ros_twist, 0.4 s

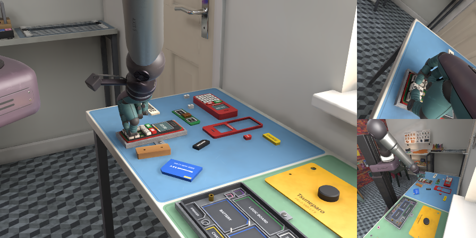R 391 -67 19, 0 0 -100, 57 82 0, 3, tips 18 33 106, 18 59 108, 6 45 63, -11 42 56, -22 42 51. Base. Camera -260 -647 450, 76 51 -41, 56 -83 0

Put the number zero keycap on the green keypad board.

twist: {linear: {x: 0.000, y: 0.000, z: 0.000}, angular: {x: 0.00, y: 0.00, z: 0.00}}
gripper: {position: 0.006}
thumb: {thumb_x: 0.000, thumb_y: -0.013, thumb_z: 0.003}
index: {index_x: 0.000, index_y: 0.012, index_z: 0.003}
middle: {middle_x: 0.000, middle_y: 0.000, middle_z: 0.000}
ring: {ring_x: 0.000, ring_y: 0.000, ring_z: 0.000}
little: {little_x: 0.000, little_y: 0.000, little_z: 0.000}
cmd_vel: {linear: {x: 0.000, y: 0.000}, angular: {z: 0.000}}
